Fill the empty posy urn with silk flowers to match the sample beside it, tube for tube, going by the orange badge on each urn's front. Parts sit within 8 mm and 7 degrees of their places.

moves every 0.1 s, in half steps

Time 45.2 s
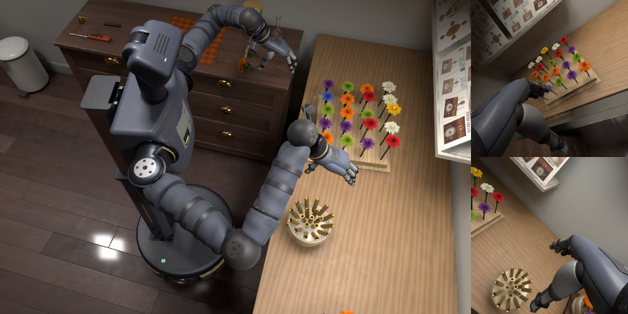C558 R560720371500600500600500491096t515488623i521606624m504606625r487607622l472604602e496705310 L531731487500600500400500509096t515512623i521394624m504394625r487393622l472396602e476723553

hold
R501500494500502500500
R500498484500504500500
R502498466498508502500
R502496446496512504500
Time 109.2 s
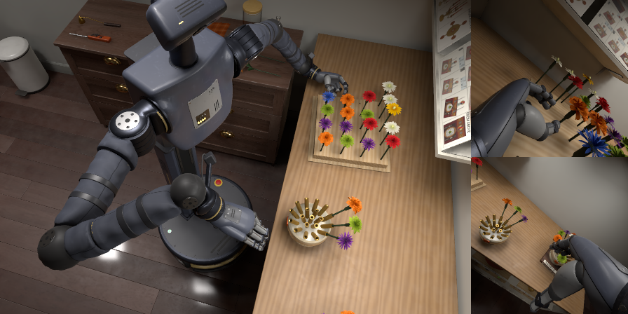C558 R495709324500600500598500480096t515488623i521606624m504606625r487607622l472604602e399686306 L608793512524516404403506476028t515475624i524432626m507432626r490460566l479461559e529728536

L514500461498500500500
L515500455
L513500453
L511498459
L507496471
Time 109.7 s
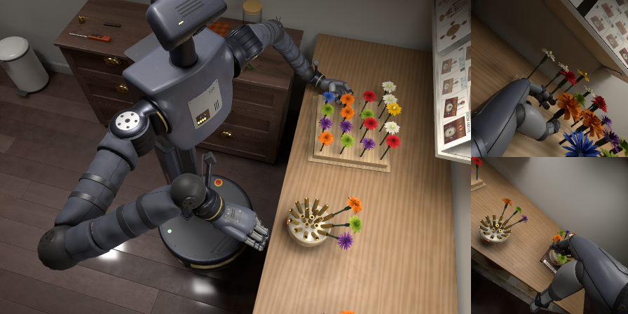C558 R495709324500600500598500480096t515488623i521606624m504606625r487607622l472604602e399686306 L612793501524515404403506476028t515475624i524432626m507432626r490460566l479461559e530728535

L504494482
L503496492
hold
hold
Lt500496500i500506500m500505500
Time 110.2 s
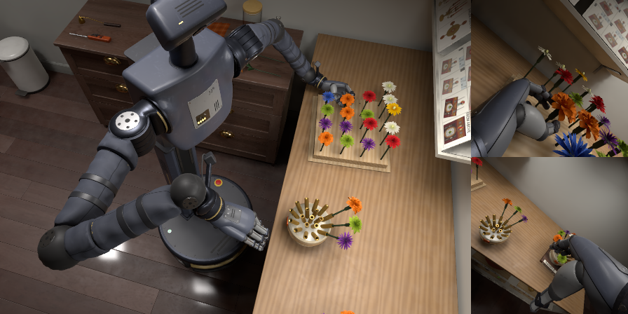C558 R495709324500600500598500480096t515488623i521606624m504606625r487607622l472604602e399686306 L612793499524515404403506476028t515475624i524432626m507432626r490460566l479461559e530727535

Lt500495500i500507500
Lt500495500i500507500m500506500
Lt500496500i500507500m500506500
Lt500496500i500507500m500506500
Lt500496500i500507499m500506499
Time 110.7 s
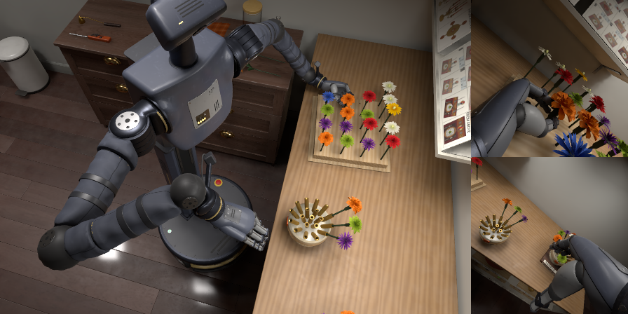C558 R495709324500600500598500480096t515488623i521606624m504606625r487607622l472604602e399686306 L612793499524515404403506476012t515468624i524442626m507441626r490460566l479461559e530727535

Lt500498500i500508499m500506500
Lt500500499i500502499m500506500
Lt500500499m499505500
Lt501492499i499503499m499501499
Lt501487497i499505499m499501498r500499498l500500498
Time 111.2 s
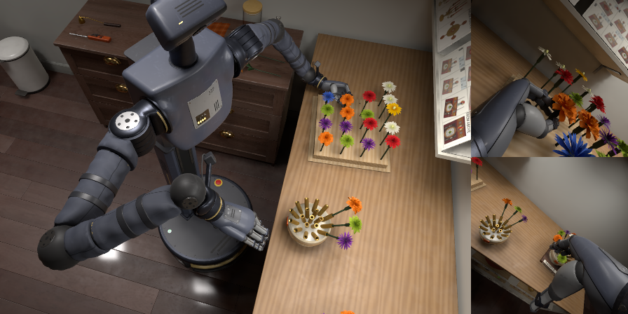C558 R495709324500600500598500480096t515488623i521606624m504606625r487607622l472604602e399686306 L612793499524515404403506476009t515469625i524445626m506446626r490460566l479461559e530727535

Lt501483496i498507498m500503497r500500497l501500497
Lt501486496i498508497m500505497
Lr500500497l501499497
Lr500500497
Li498508497l500500498
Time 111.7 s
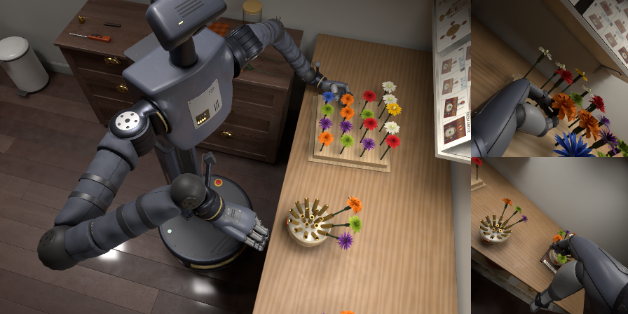C558 R495709324500600500598500480096t515488623i521606624m504606625r487607622l472604602e399686306 L612793499524515404403505476006t515467625i524445626m506446625r490460561l479460555e530727535

Lr500500497l500500498
L500498500
L500490500r500499497l500499498
L500480500
L500466500
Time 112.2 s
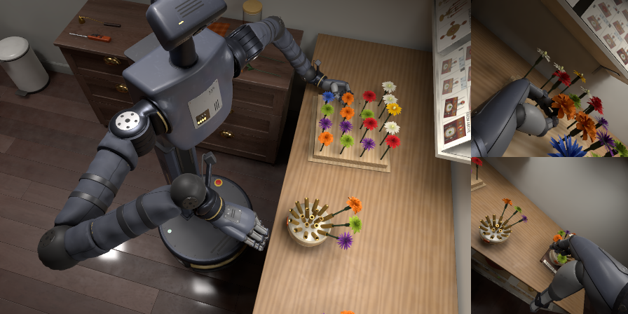C558 R495709324500600500598500480096t515488623i521606624m504606625r487607622l472604602e399686306 L612790499525515404403505476005t515466624i524446626m506446625r490459558l479459552e530725537

L500454500r499499499l500499499e508450521
L500452498
L500454496496496498500
L503446492491492491500t502489497r500499499
L504436486486486484500
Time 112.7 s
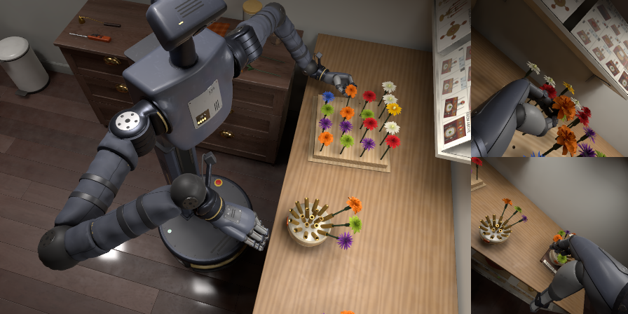C558 R495709324500600500598500480096t515488623i521606624m504606625r487607622l472604602e399686306 L613776498529510405404509472005t514466624i524447625m506446625r490458557l478458551e530714542

L504426478478480479500
L503420470473476475500
L503414458471474473500e450540500
L502416450471474475500e455550493
L498426443474478481500e461552488
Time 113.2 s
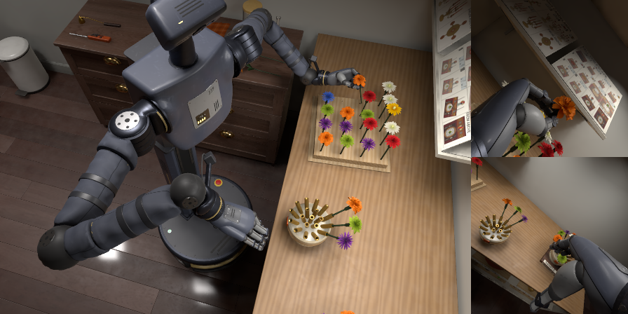C558 R495709324500600500598500480096t515488623i521606624m504606625r487607622l472604602e399686306 L615753488549479415417519448004t514466624i524447625m506446625r490458556l478458551e518721543

L495436439479484488500
L490446430487490494500
L485456422492496501500
L476464407497502508500e488528485
L472472396502508514500e494524485
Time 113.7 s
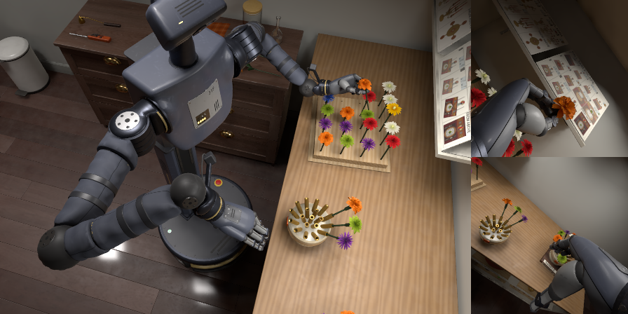C558 R495708324500600500598500480096t515488623i521606624m504606625r487607622l472604602e399686306 L611740467553472420420513442004t514466624i524447625m506446625r490458556l478458551e511732539

L470482392506512517500e500524484
L470490392510514519500e510522485
L470496392514516520500e528514485
L470504390514516518500e548506483
L471510384516516516500
